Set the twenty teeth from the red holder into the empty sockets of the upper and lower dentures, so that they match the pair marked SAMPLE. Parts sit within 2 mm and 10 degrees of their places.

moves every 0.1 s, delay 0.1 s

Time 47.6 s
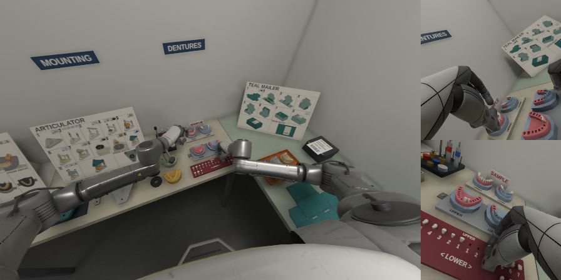C548 R515667366486599498469498595000t518542622i519560624m507547576r489544567e609611304 L468636376528582550460557428000t518461622i519437624m507453580r489457571e377604277 E488548

hold
Rt500499500i500501500
Rt500498500i500502500
Rt499497500i499503500
hold
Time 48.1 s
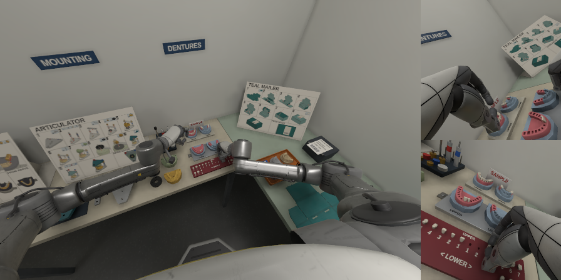C548 R515667366486599498469498595000t518539622i519562624m507547576r489544567e609611303 L468636376528582550460557428000t518461622i519437624m507453580r489457571e377604277 E488548

Rm500500502r500500502
Rr500500503
Rt500502500i500497500m500500504r500500504
Rt501505500i501494499r500500502
hold
Rt501505500i501494500
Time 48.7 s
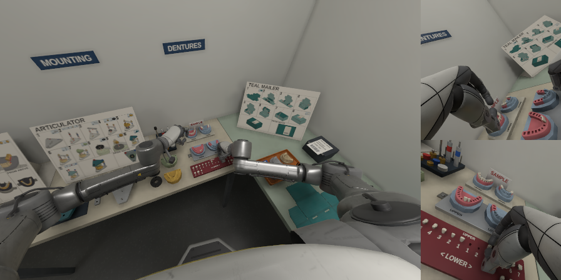C548 R515667366486599498469498595000t518541622i519560624m507547580r489544571e609611303 L468636376528582550460557428000t518461622i519437624m507453580r489457571e377604277 E488548

Rt500502499i500498499
Rm500500498r500500498
R500500499m500500497r500500497
Rm500500497
Rm500500498r500500498
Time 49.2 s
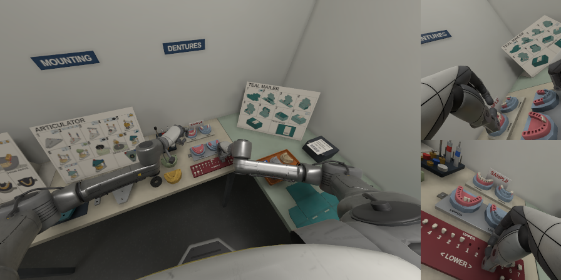C548 R515667366486599498469498595000t518541622i519560624m507547578r489544569e609611303 L468636376528582550460557428000t518461622i519437624m507453580r489457571e377604277 E488548

R500498499
hold
R500496499
R500495499
R500495499
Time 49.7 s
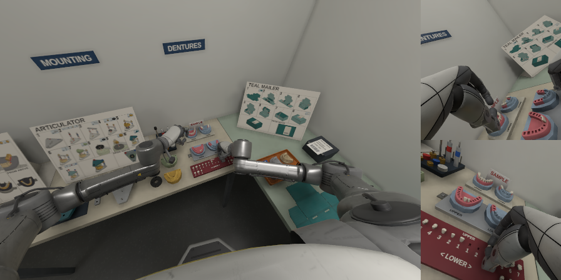C548 R515667366486599498469498595000t518541622i519560624m507547576r489544567e610611304 L468636376528582550460557428000t518461622i519437624m507453580r489457571e377604277 E488548

hold
R500499499
hold
R500499499
R500494499
R498488500500497500500
